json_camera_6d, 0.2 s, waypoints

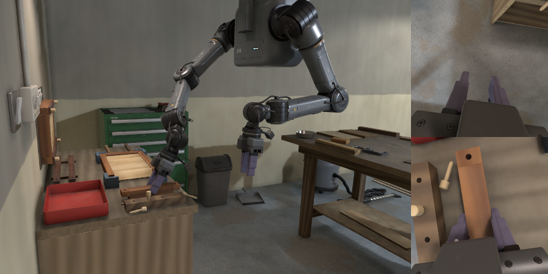R -203 192 1173, -46 89 -2, -40 -19 90, 38. L 149 120 1100, -10 99 12, -37 -15 92, 35. Base. Camera 458, 2 -98 -20
{"right": {"position": [-0.203, 0.192, 1.173], "rotation": [-0.795, -0.417, -0.441, -0.399, -0.188, 0.897], "gripper": 0.038}, "left": {"position": [0.149, 0.120, 1.100], "rotation": [-0.923, -0.045, -0.382, -0.372, -0.153, 0.916], "gripper": 0.035}, "base": [0.000, 0.000, 0.000]}

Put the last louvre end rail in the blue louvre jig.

{"right": {"position": [-0.202, 0.179, 1.171], "rotation": [-0.795, -0.417, -0.440, -0.399, -0.186, 0.898], "gripper": 0.001}, "left": {"position": [0.149, 0.120, 1.099], "rotation": [-0.923, -0.045, -0.382, -0.372, -0.153, 0.916], "gripper": 0.035}, "base": [0.000, 0.000, 0.000]}
